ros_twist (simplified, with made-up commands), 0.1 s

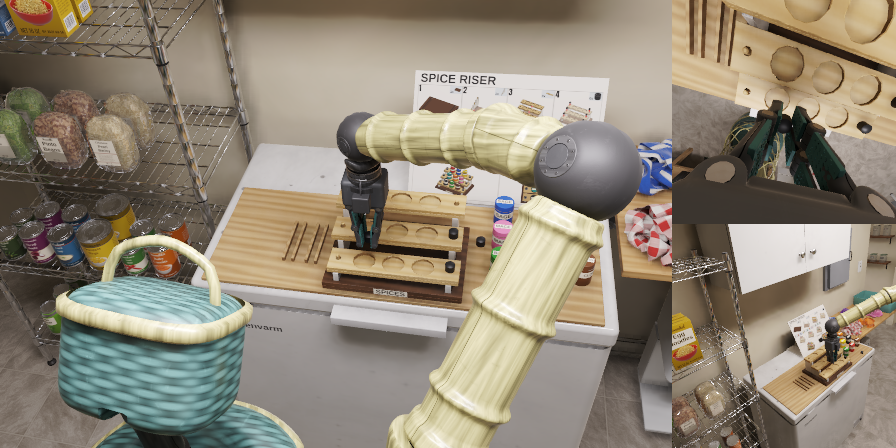R 669 -155 154, -1 0 -100, -11 -99 1, 15. Camera -277 -271 1077, 72 14 -68, 11 -99 -8

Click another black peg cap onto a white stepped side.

twist: {linear: {x: 0.033, y: 0.187, z: -0.066}, angular: {x: 0.00, y: 0.00, z: 0.00}}
gripper: {position: 0.008}
